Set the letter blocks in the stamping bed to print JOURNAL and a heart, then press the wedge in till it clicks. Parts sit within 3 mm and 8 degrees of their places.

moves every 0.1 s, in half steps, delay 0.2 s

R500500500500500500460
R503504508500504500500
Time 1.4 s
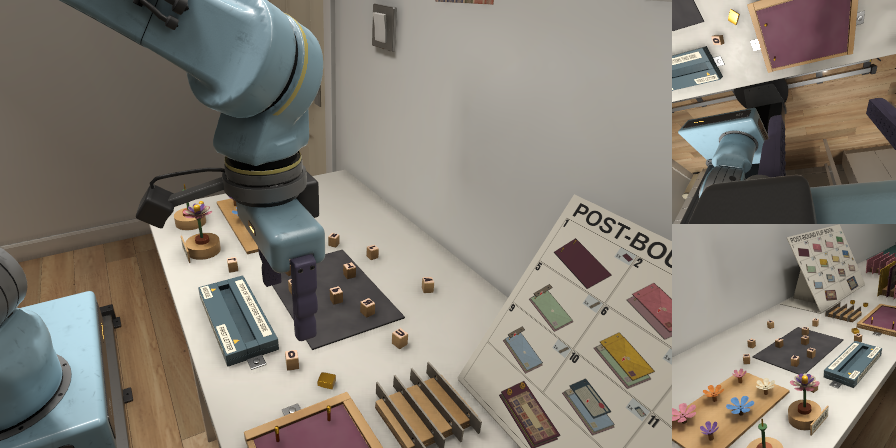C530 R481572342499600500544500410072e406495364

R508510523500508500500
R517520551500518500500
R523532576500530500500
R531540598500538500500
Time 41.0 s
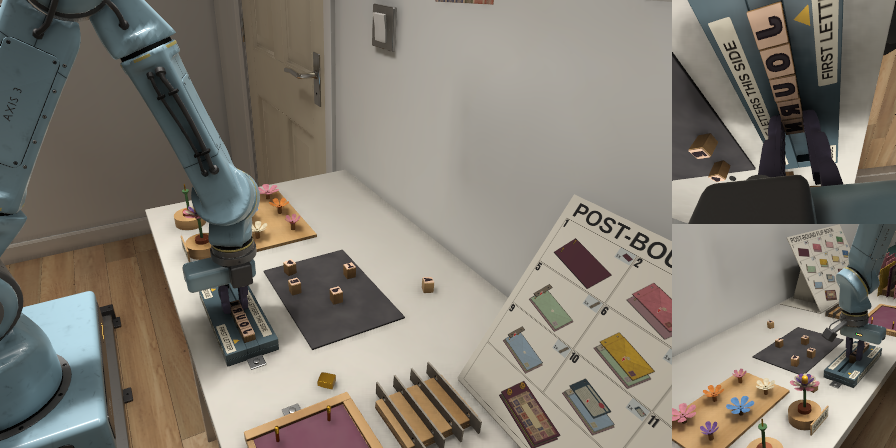C530 R455631407499600499410499457020e419507403

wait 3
R502500502
R502490502
R500476500
R510464503500502500500
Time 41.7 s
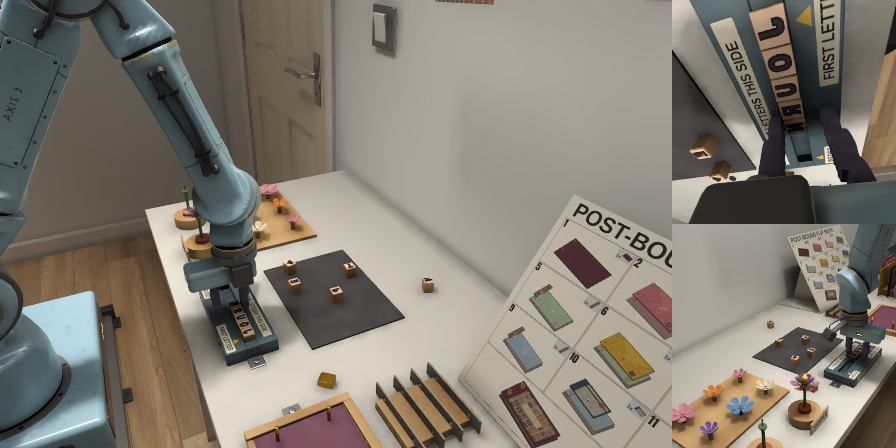C530 R455631407499600499410499457032e419507403

R531458507500504500500
R561464513500508500500
R592480520500512500500
R613494526500514500500
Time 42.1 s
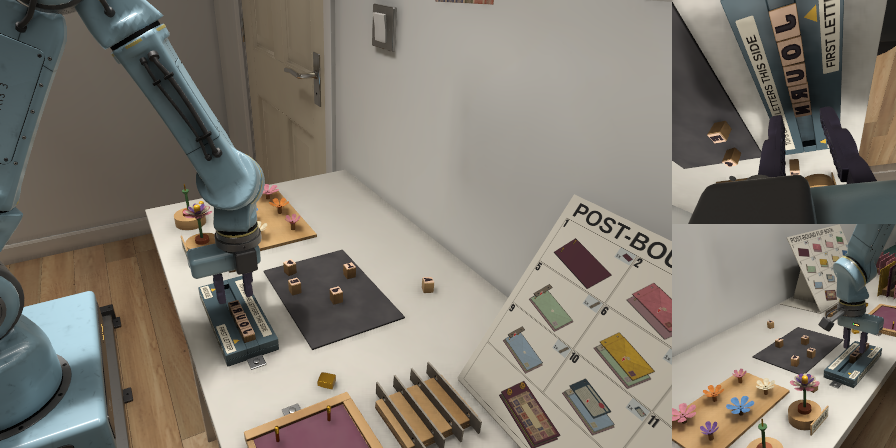C530 R458624408499600499409499458032e415504401

R619498529500514500500
R617498528500514500500
R619500527500514498500
R619500527500514498500
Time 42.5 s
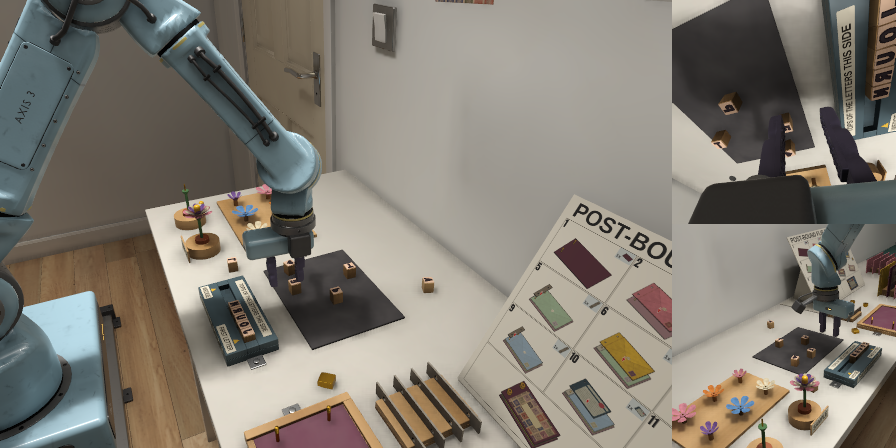C530 R481622413499600499405499467032e425511407

R621500529502514498500
R617502528502514498500
R611502526500514500500
R603502525500512500500
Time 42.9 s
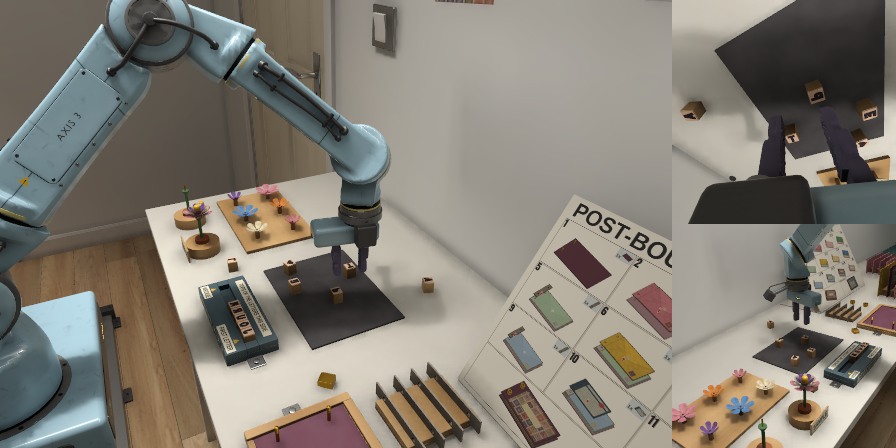C530 R507622420499600499402499478032e439525413

R592508522502512498500
R584512519502510498500
R560520515500506498500
R533526509500504498500
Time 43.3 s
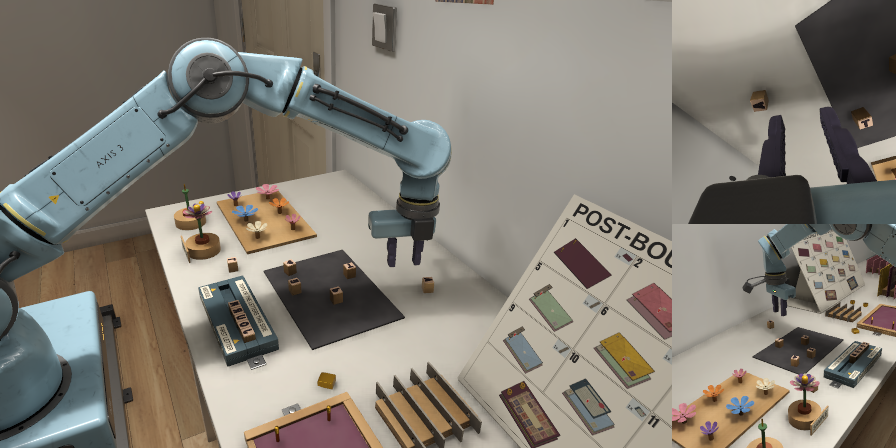C530 R528622424499600499401499486032e454542414

R514518505
hold
hold
hold
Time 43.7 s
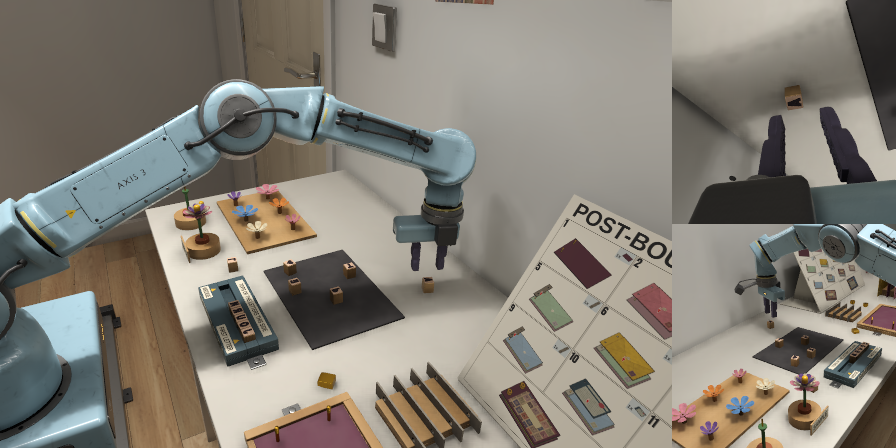C530 R539627427500600499400499491032e461554413

R500508500502502500500
R498518500
R498528498500502500500
R496532498500504500500
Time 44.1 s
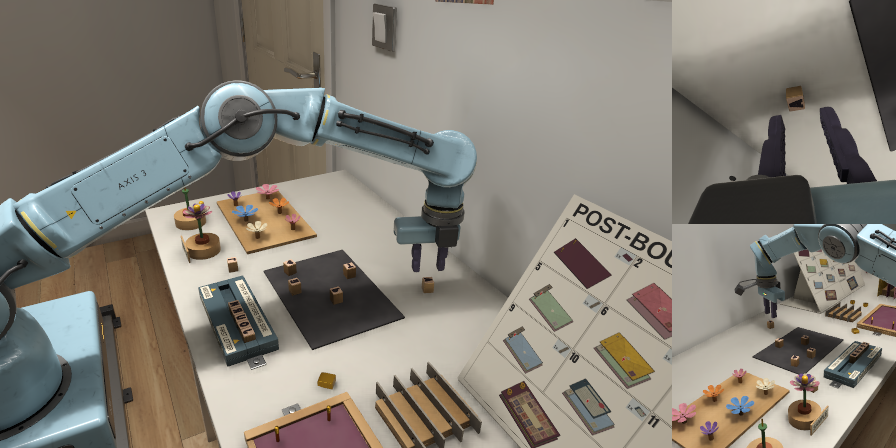C530 R539627427500600500400500492032e461554413

R496530500
R498522500
hold
R500504498
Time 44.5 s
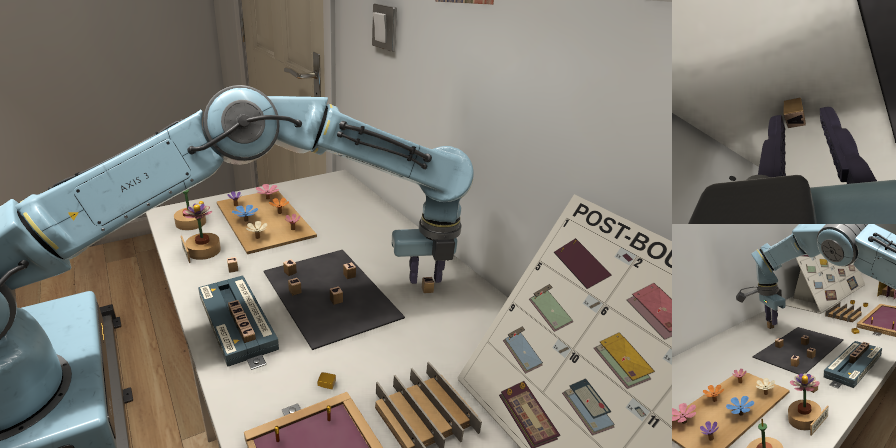C530 R538634427500600500400500494032e461556414

R498500500
hold
R500500500500500500481
hold
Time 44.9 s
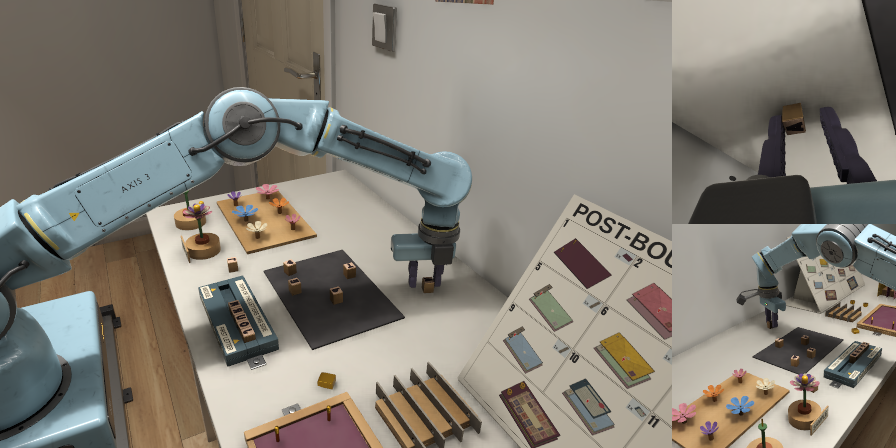C530 R538635427500600500400500494032e462556414

hold
hold
hold
hold
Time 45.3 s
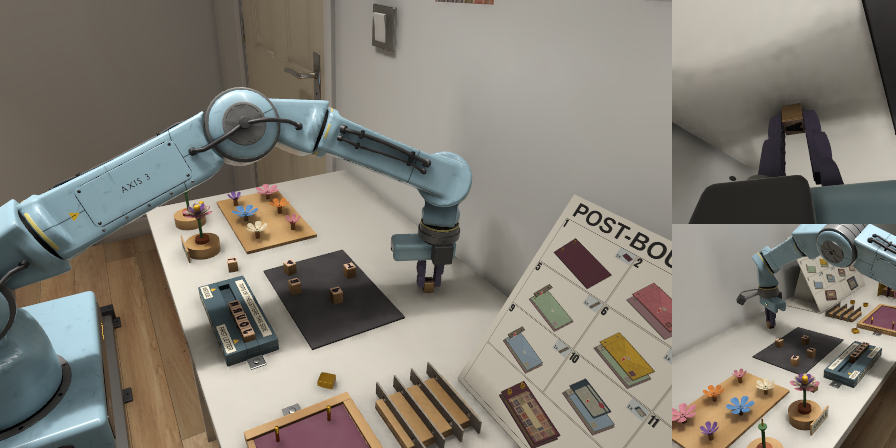C530 R538635427500600500400500494017e462556414

R500496500500500500494
R500484500
R496468500
R480448498500498500500
R457438492500494502500
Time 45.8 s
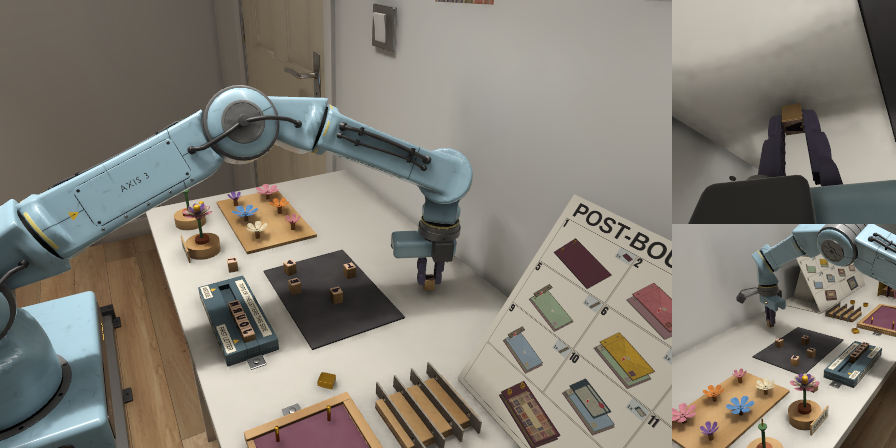C530 R538633427500600500400500494017e461555414

R428452486498490504500
R408478484499488506500
R392492484499486506500
R384498480499486506500
